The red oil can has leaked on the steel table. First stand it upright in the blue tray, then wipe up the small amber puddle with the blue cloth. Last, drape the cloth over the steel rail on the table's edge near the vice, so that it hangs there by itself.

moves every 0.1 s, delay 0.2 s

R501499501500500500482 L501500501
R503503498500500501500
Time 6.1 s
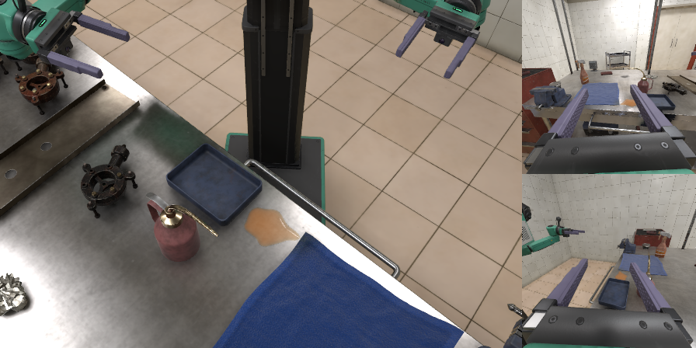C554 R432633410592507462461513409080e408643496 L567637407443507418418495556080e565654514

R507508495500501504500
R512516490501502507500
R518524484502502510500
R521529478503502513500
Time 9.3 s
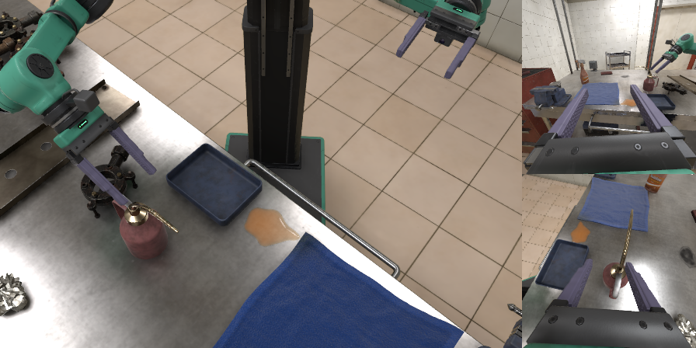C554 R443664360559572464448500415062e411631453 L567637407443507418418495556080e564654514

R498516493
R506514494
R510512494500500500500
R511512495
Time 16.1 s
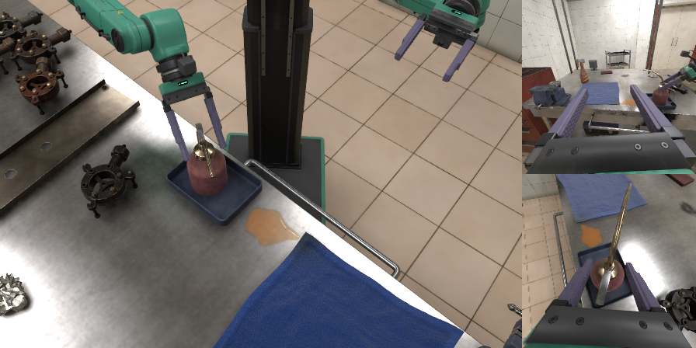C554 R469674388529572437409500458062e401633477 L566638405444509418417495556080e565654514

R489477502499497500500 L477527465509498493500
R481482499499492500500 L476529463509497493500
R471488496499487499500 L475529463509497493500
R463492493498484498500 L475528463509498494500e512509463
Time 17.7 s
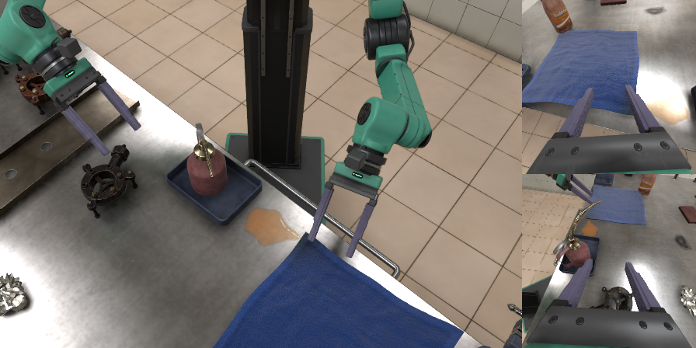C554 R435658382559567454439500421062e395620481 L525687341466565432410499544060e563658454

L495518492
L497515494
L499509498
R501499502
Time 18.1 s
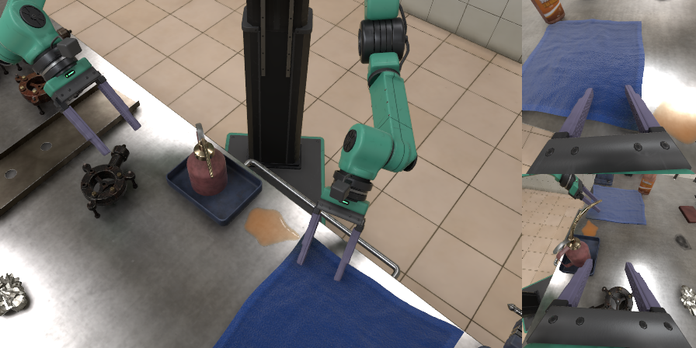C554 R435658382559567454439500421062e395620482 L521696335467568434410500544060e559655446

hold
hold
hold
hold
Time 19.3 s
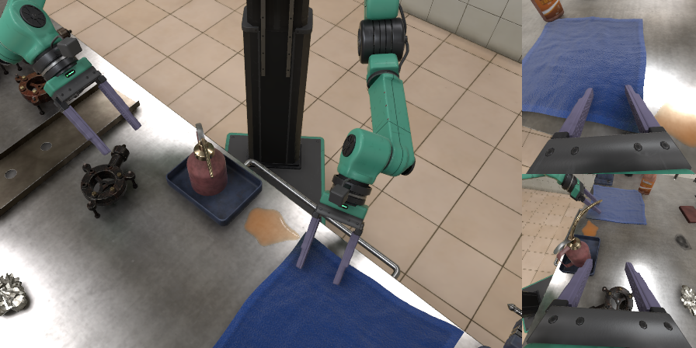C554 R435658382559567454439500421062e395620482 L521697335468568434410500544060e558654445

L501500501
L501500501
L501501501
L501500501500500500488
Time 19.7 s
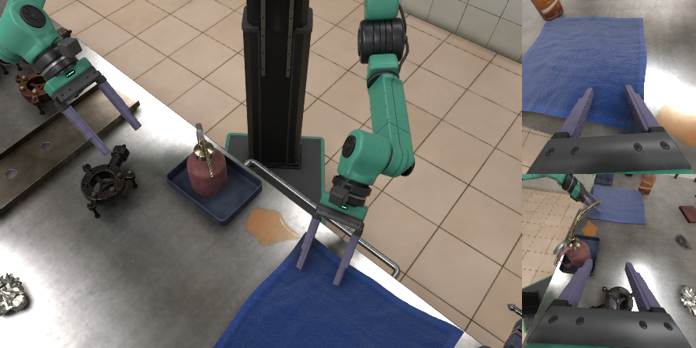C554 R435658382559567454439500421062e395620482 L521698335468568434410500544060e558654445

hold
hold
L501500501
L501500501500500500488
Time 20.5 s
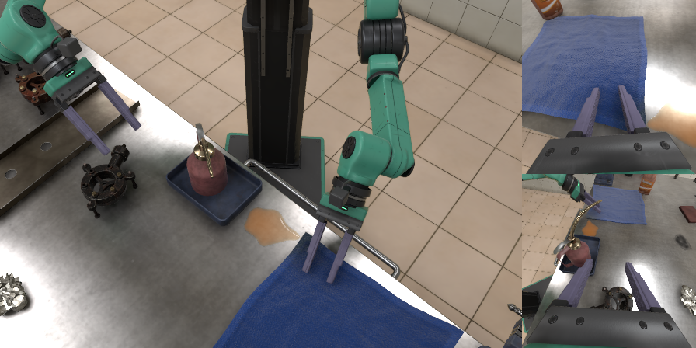C554 R435658382559567454439500421062e395620482 L521699335468568434410500544036e558654445

hold
hold
L501500502
L501501502500499500488
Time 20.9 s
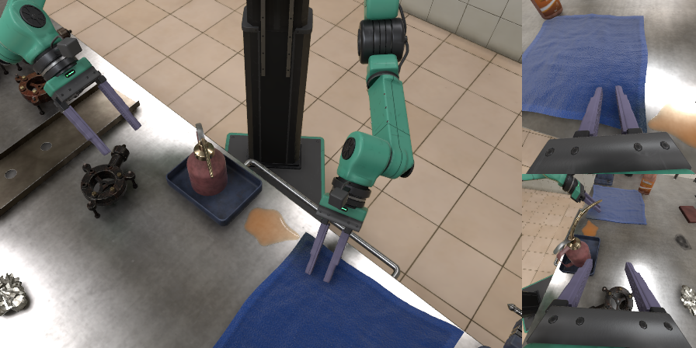C554 R435658382559567454439500421062e395620482 L521699335468568434410500544024e558654445

L501500501
hold
L500500501
L500501501500501500494
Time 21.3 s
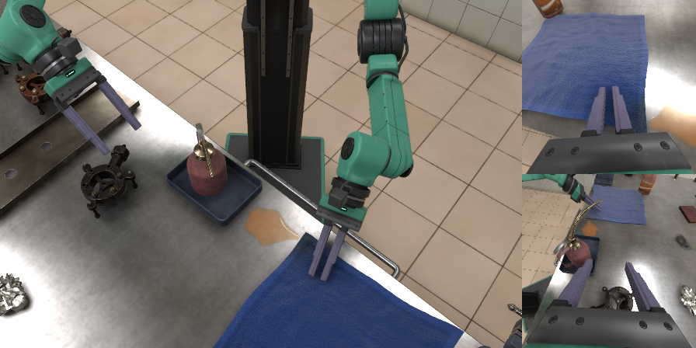C554 R435658382559567454439500421062e395620482 L522700335468568434410500543012e558654445

L501500501500501500494
L501500501500500500495
hold
L501501501
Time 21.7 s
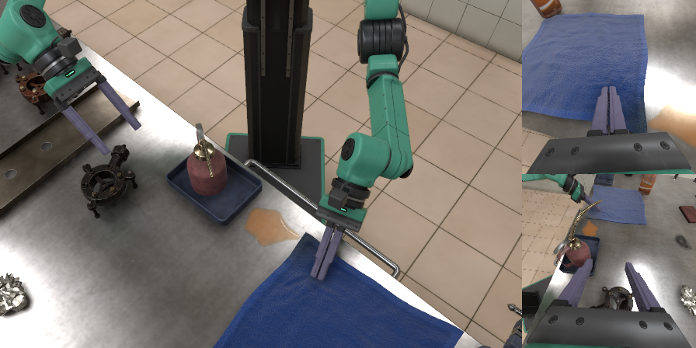C554 R435658382559567454439500421062e395620482 L521700335468568434410500544002e558654445

hold
L501501501
hold
hold
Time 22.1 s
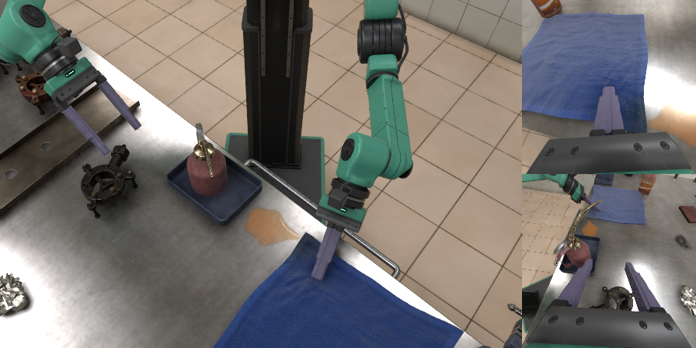C554 R435658382559567454439500421062e395620482 L521700335468568434410500544000e558654445

L501502501
hold
hold
L501498501500500500540
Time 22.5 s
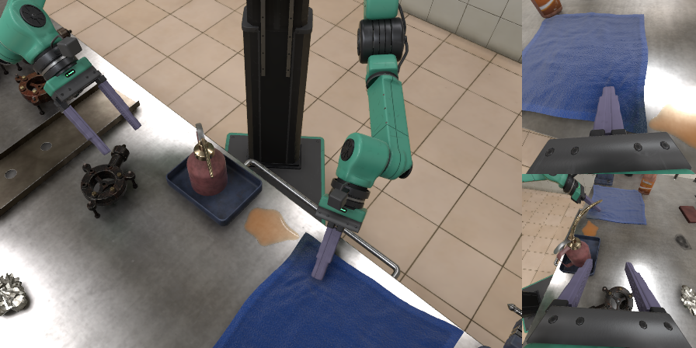C554 R435658382559567454439500421062e395620482 L521700335468568434410500544000e558654445

L501496501500500500540
L501496501500500500540
L501497501500500500540
L501500502500500500521
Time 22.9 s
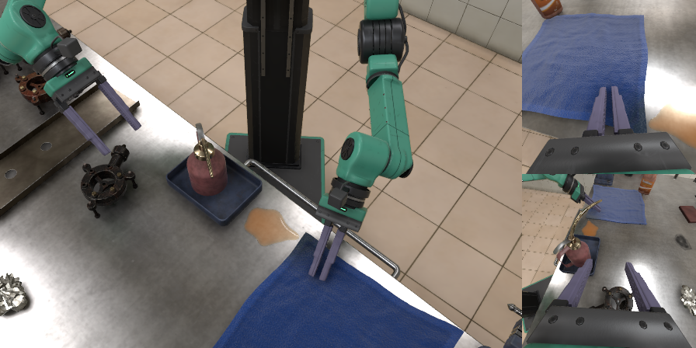C554 R435659382559567454439500421062e395620482 L521700335468568434410500544024e558654445

L501502501
L501503501
L501502501
L501502501
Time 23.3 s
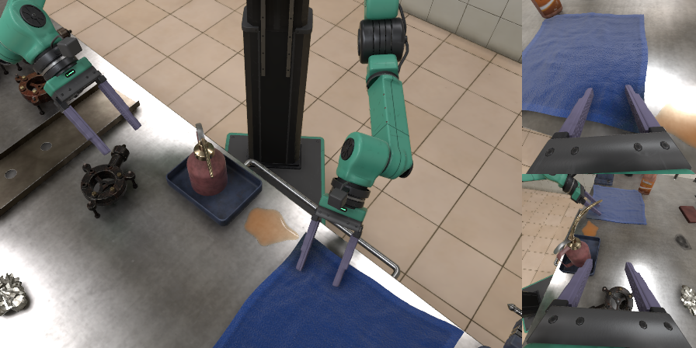C554 R435658382559567454439500421062e395620482 L521700335468568434410500544060e558654445

hold
hold
L501502501
hold
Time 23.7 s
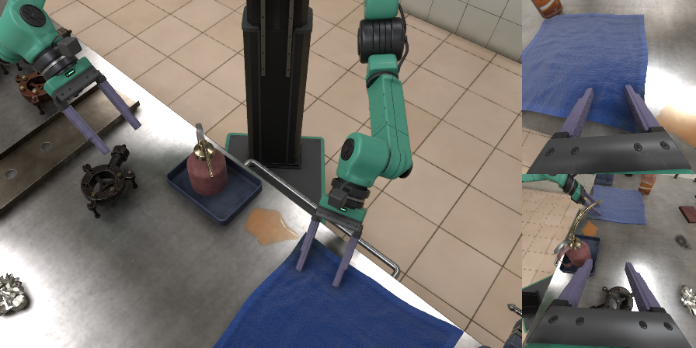C554 R435658382559567454439500421062e395620482 L521700335468568434410500544060e558654445

L501503501
hold
L501503501501500500490
hold
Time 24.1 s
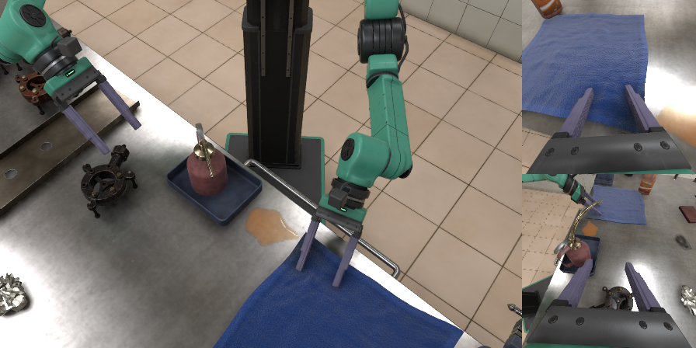C554 R435658382559567454439500421062e395620482 L521700335468567434410500544060e558654445

hold
hold
L501504501500500500490
L501504501500500500490
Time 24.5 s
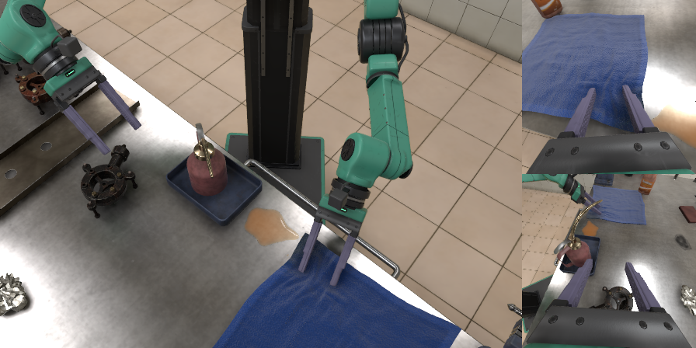C554 R435658382559567454439500421062e395620482 L521700335468568434410500544050e558654445

hold
hold
L501503502501500500493
hold
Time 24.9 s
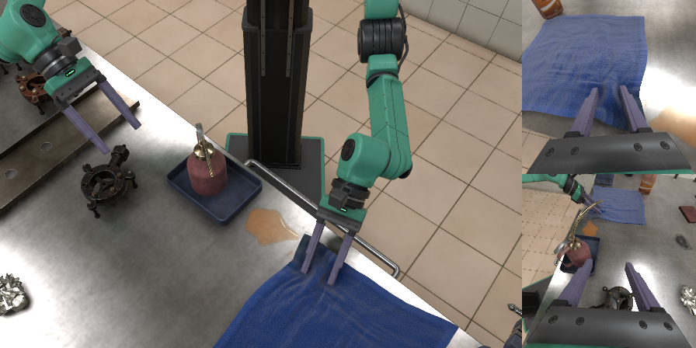C554 R435658382559567454439500421062e395620482 L521700335468567433410500544040e558654445

L501503502501500499493
hold
L501503502501500500490
L501503502501500500490
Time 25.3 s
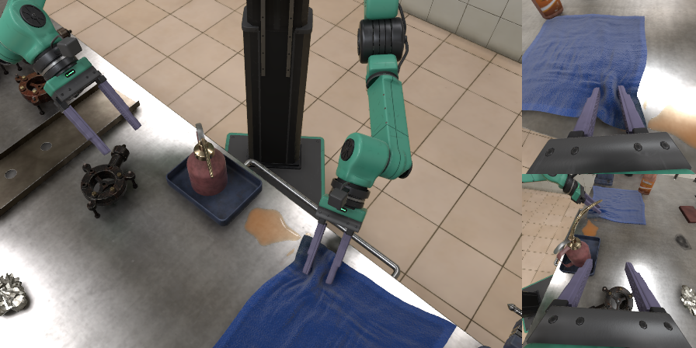C554 R435658382559567454439500421062e395620482 L521700335468567433410501544033e558654445

hold
hold
L501503502501500500492
hold
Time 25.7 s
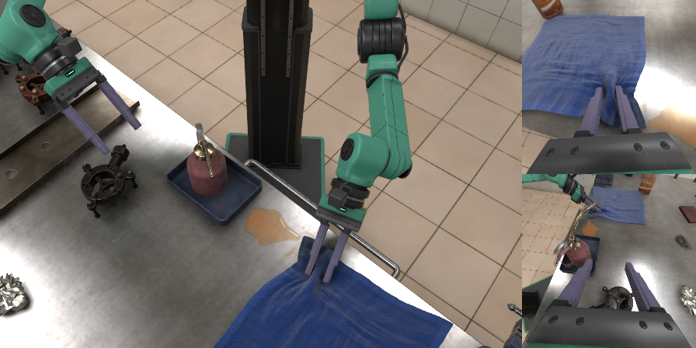C554 R435658382559567454439500421062e395620482 L521700335468567433410500543024e558654445

hold
hold
L501502501501500500492
hold
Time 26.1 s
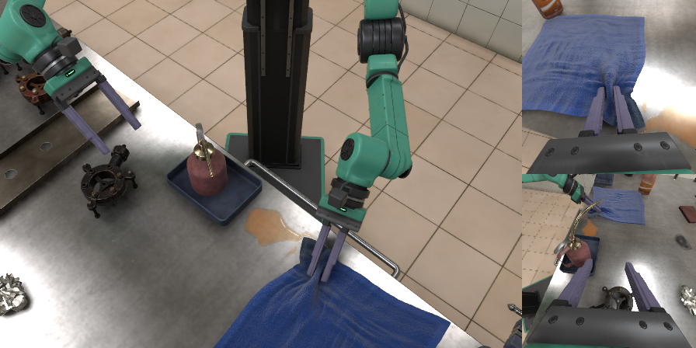C554 R435658382559567454439500421062e395620482 L521700335468567433410500543016e558654445

hold
L501503502
hold
hold
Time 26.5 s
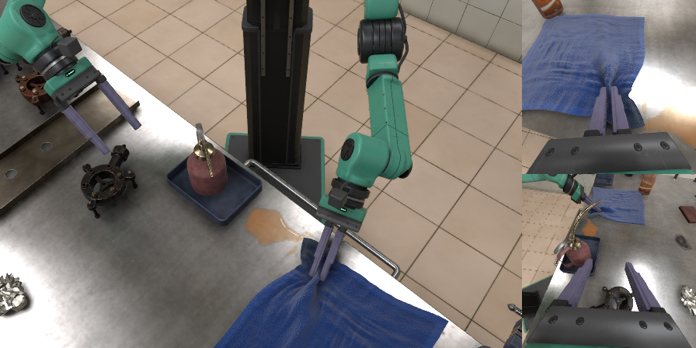C554 R435658382559567454439500421062e395620482 L521700335468567433410500543007e558654445

hold
hold
hold
hold
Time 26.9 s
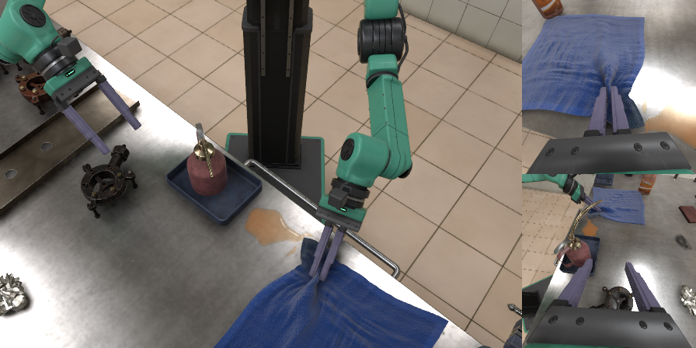C554 R435658382559567454439500421062e395620482 L521700335468567433410500543007e558654445

L501502502
hold
L501503501
hold
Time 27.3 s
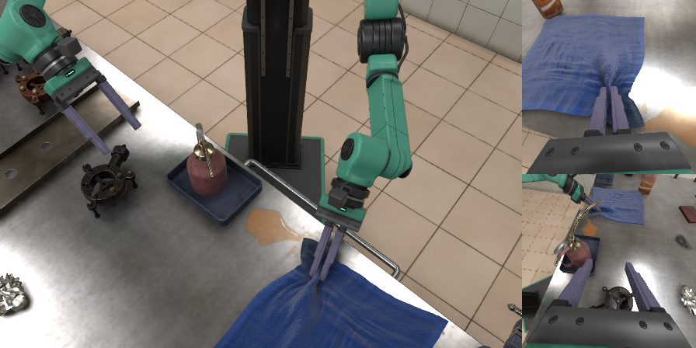C554 R435658382559567454439500421062e395620482 L521700335468567433410500543007e558654445

hold
hold
hold
hold
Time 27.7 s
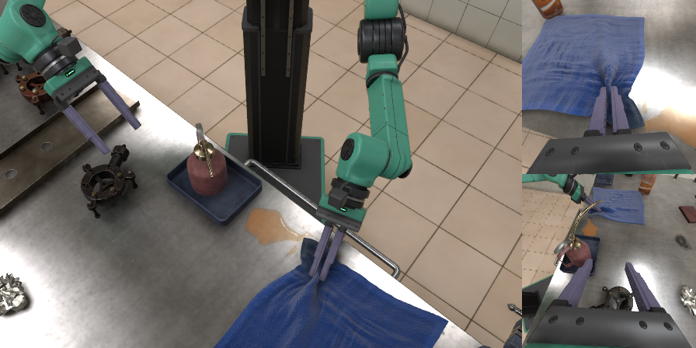C554 R435658382559567454439500421062e395620482 L521700335468567433410500543007e558654445

L501502502
hold
hold
hold
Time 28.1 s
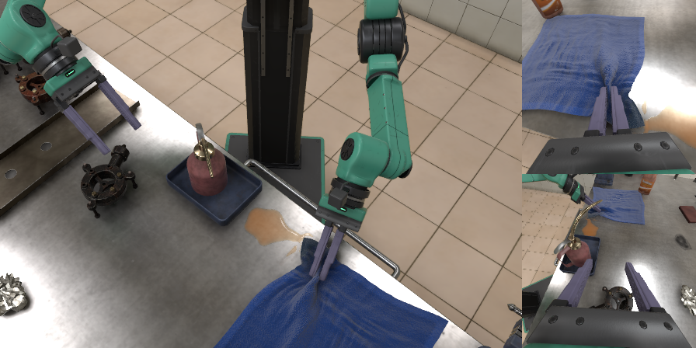C554 R435658382559567454439500421062e395620482 L521700335468567433410500543007e558654445

L501503501
hold
hold
L501502501
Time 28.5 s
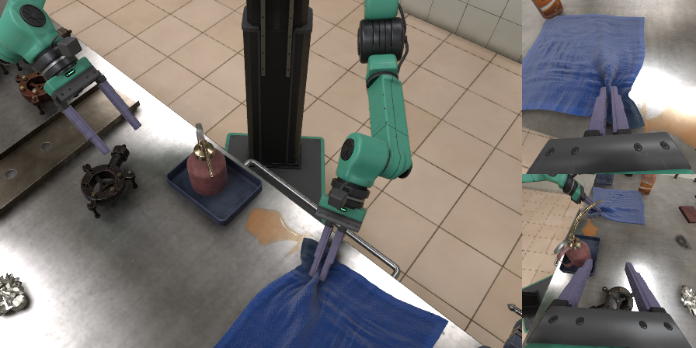C554 R435658382559567454439500421062e395620482 L521700335468567433410500543007e558654445

hold
hold
hold
L501503501
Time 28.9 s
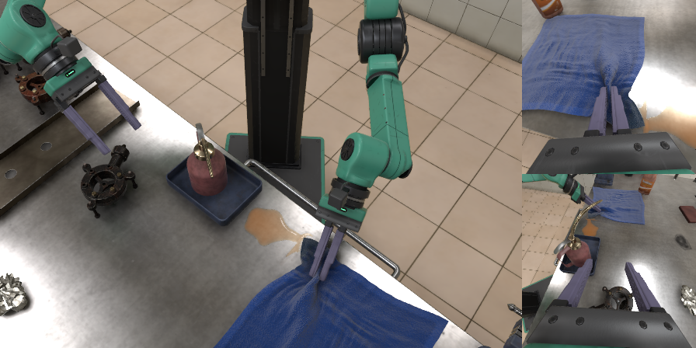C554 R435658382559567454439500421062e395620482 L521700335468567433410500543007e558654445

hold
hold
hold
L501502502
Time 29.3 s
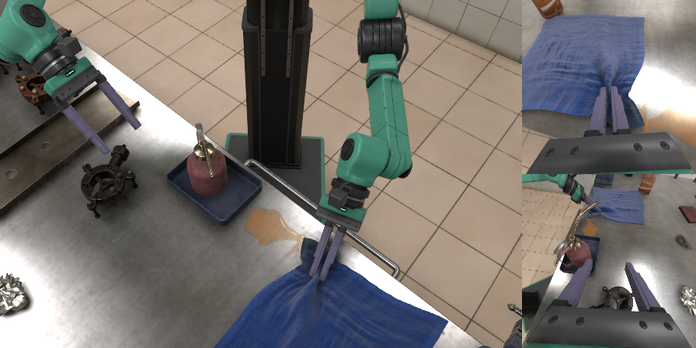C554 R435658382559567454439500421062e395620482 L521700335468567433410500543007e558654445

hold
L501503501
hold
hold
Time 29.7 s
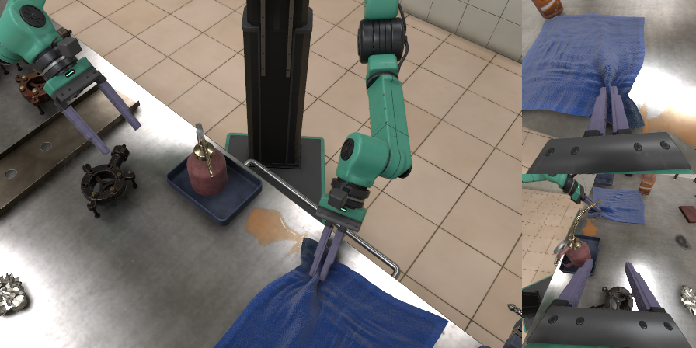C554 R435658382559567454439500421062e395620482 L521700335468567433410500543007e558654445

hold
hold
hold
hold
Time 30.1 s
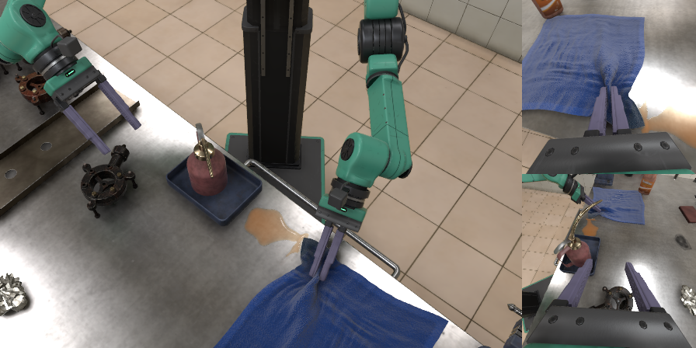C554 R435658382559567454439500421062e395620482 L521700335468567433410500543007e558654445

hold
hold
hold
hold
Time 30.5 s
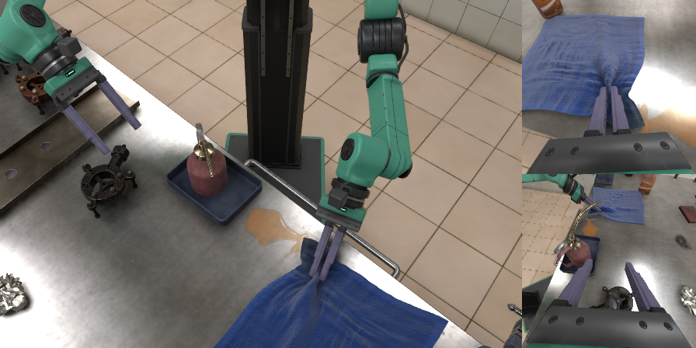C554 R435658382559567454439500421062e395620482 L521700335468567433410500543007e558654445

hold
hold
hold
hold
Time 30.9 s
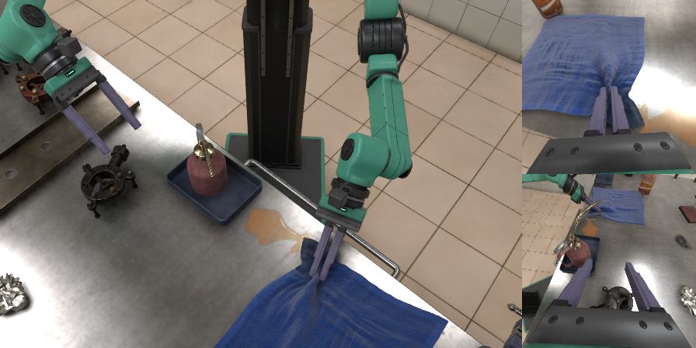C554 R435658382559567454439500421062e395620482 L521700335468567433410500543007e558654445

hold
L501504501
hold
L501503502
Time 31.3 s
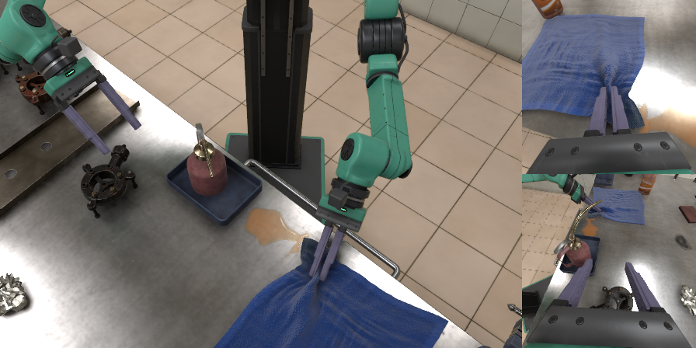C554 R435658382559567454439500421062e395620482 L521700335468567433410500543007e558654445

hold
hold
hold
L501501501
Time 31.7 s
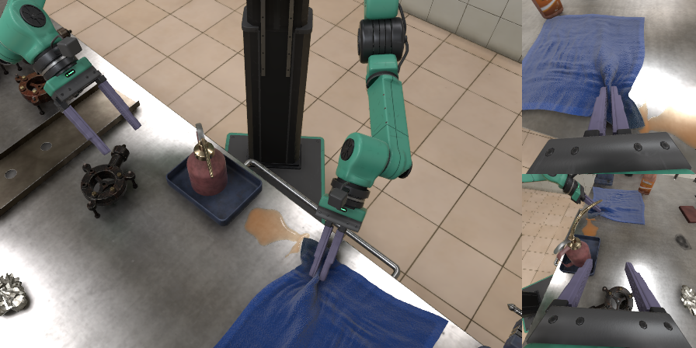C554 R435658382559567454439500421062e395620482 L521700335468567433410500543007e558654445

L500502502
L493501504501502500500
L483500506501504500500
L474498508501506499500
